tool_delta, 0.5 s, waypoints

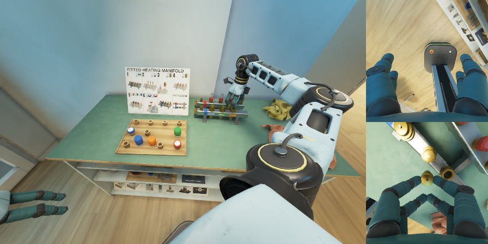R 277 403 558, -1 100 -1, 78 1 62, 17, tips 19 -16 131, 19 17 131, -19 6 127, -19 -6 127. L -347 346 33, 0 100 0, 75 0 66, 112, tips 19 66 131, 19 -66 131, -19 -66 131, -19 66 131. Base. Head -41 44. Camera 554, 0 69 72, 100 0 0

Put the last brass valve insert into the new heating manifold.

R489552514499500500484t500510497i501483493m500496498r500504498 L500500500500500500500 B500500500
